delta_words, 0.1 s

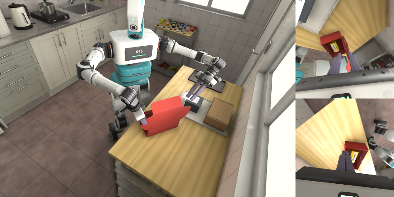R 42 755 597, 33 93 17, -41 -2 91, 2. L 323 688 759, -55 73 -41, 37 -23 -90, 30. Base. Camera 932, 6 69 72, 100 -8 0

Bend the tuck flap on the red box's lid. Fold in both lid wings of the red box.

R right 0 tipaway 0 open 2 L right 10 down 12 near 27 tipaway 12 ccw 1 tipright 3 B500500500
